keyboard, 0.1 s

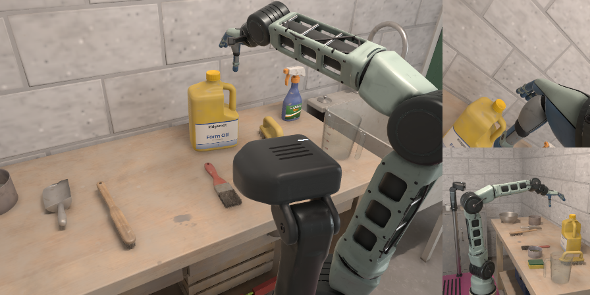R 24 316 985, -21 91 36, -34 -42 84, 81, tips 13 -10 103, 18 89 104, 3 90 105, -10 90 102, -23 86 87. Camera 1560, 0 54 84, 100 -1 0

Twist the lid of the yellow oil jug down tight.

esc
